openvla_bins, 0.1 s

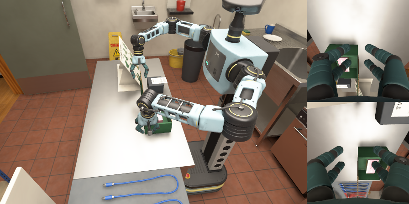R -91 -177 1170, 2 89 46, 99 -8 11, 56, tips 18 -36 131, 19 37 131, -19 38 131, -19 -37 131. L -30 121 835, -5 57 82, -99 8 -12, 27, tips 18 21 131, 19 -22 131, -19 -22 131, -19 22 131. Base. Camera 834, 2 -75 -66

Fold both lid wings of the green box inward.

129 136 120 128 128 128 82 128 133 128 128 123 128 128 124 128 128 132 128 126 121 136 128 128 128 41 128 124 127 128 135 126 128 134 126 128 121 126 128 128 128
